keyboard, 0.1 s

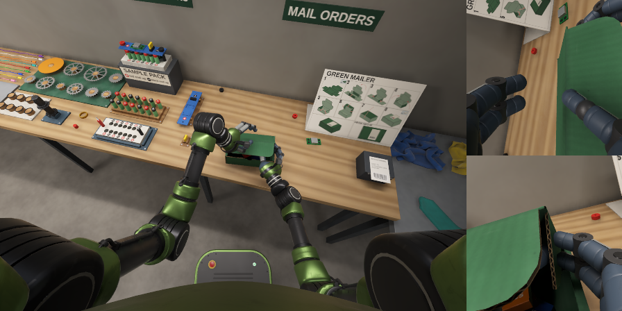R 160 761 475, 10 8 99, 97 20 -11, 0, tips 0 1 142, 12 17 146, -12 18 146. L 69 676 476, 68 50 53, -11 78 -61, 35, tips 0 27 145, 12 -26 147, -12 -26 147. Base. Head 0 60. Camera 878, 0 87 50, 100 0 0

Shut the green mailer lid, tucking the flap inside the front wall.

-
